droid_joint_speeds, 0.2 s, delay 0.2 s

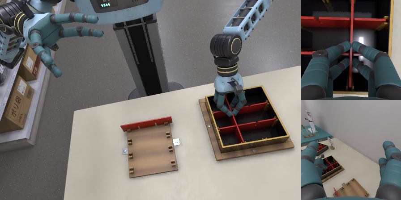R joints 39 50 -22 137 65 -44 104, 463 -53 422, 60 80 -7, 80 -60 2, 112, tips 19 -66 131, 19 66 131, -19 66 131, -19 -66 131. L joints 17 74 -40 124 -139 64 -35, 453 312 42, 46 4 -89, 7 -100 -1, 0, tips 19 8 130, 19 -7 130, -19 -7 130, -19 7 131. Torso joints 713. Camera 819 136 687, -57 -12 -81, 6 98 -18

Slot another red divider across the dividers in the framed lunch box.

[-0.01, 0.01, 0.01, 0.01, 0.00, 0.00, 0.01, 0.00, 0.000, 0.000, 0.000, 0.000, 0.000, 0.000, 0.000, 0.000, 0.000, 0.000, 0.000, 0.000, 0.10, 0.16, 0.12, 0.19, 0.24, 0.14, 0.00, 0.81, 0.000, 0.042, 0.006, 0.000, -0.044, 0.001, 0.000, -0.039, 0.001, 0.000, 0.041, 0.001, 0.001]
